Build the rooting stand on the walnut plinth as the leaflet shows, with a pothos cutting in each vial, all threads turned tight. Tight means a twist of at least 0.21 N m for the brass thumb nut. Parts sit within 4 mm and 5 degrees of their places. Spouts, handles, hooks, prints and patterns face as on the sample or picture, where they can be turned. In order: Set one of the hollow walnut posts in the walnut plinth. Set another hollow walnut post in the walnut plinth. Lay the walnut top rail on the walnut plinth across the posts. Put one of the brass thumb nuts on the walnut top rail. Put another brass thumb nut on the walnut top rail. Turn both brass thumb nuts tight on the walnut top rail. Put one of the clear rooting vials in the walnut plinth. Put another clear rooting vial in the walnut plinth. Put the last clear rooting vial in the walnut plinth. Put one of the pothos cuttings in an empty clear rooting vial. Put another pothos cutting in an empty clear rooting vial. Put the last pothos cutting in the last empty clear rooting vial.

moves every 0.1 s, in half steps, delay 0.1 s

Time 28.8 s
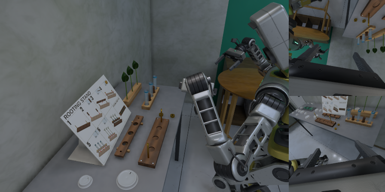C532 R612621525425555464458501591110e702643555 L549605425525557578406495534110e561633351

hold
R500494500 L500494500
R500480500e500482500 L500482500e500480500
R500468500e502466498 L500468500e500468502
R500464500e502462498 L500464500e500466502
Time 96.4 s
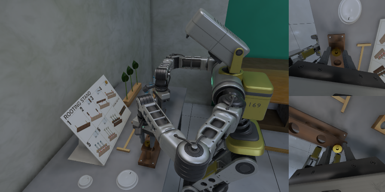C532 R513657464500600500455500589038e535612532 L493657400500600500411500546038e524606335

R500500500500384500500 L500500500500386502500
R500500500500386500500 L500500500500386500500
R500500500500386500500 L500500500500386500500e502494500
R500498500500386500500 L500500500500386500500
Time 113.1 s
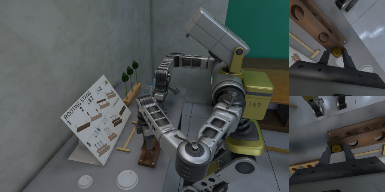C532 R513658464500600500478500402038e536610532 L493658400500600500540500408038e524606335

R500500500500396500500 L500500500500396500500
R500500500500412500500 L500500500500412500500
R500500500500446500500 L500500500500448500500
L500500500500480500500
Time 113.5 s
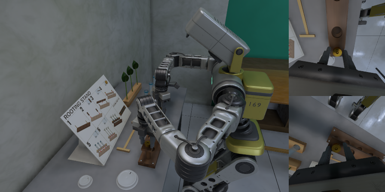C532 R513658464500600500546500411038e535610532 L493658400500600500589500455038e524606335

R500500500
R500500500500500500462 L500500500500500500462
hold
hold
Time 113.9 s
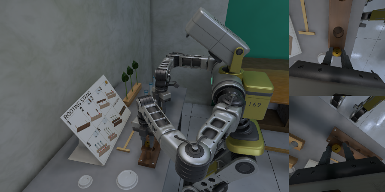C532 R513658465500600500549500413026e535610532 L493658400500600500591500458026e524606335

hold
R501500498498506500500 L498500500500506502500
R501500498498528500500 L498500500500528502500
R501500498500556500500e501502504 L498500500500556500500e500494500
R501500498500582498500 L498500500500584500500
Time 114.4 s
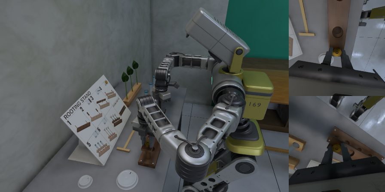C532 R513658465500600500542500409026e536610533 L493658400500600500587500451026e524607335

R501500498500602498500 L498500500500604500500
R501500498500612498500 L500500500500614500500
R501500496500614500500 L500500500502614500500
R501500496500612500500 L500500500502614500500
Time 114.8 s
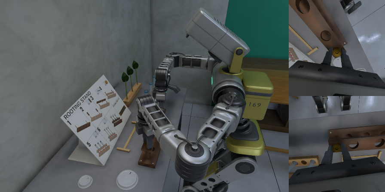C532 R513658465500600500475500403026e536610533 L493658400500600500535499406026e524606335

R501500496498612499500e500502498 L500500500500614500500e502496500
R501500496498614499500 L500500500500616500500
R501500496498614500500 L500500500502616500500
R501500494500614500500 L500500498502614500500
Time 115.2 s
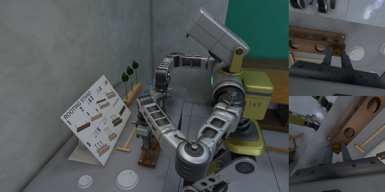C532 R513658465500600500412500452026e536610533 L493658400500600499454500411026e524606335

R499500494500614500500 L500500498500614500500
R499500494498614500500 L500500498500614500500
R499500494498614500500e500504502 L500500498500614500500e500494500
R499500494498614500500 L498500499500614500500
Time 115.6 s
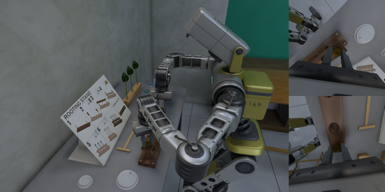C532 R513658465500600501405500531026e536611532 L493658400500600500403500475026e524607335

R499500494498612500500 L498500499500614500500
R497500495498612500500 L497500497500614500500
R497500495498614500500 L497500497500616498500
R497500495498614500500 L497500497500614498500
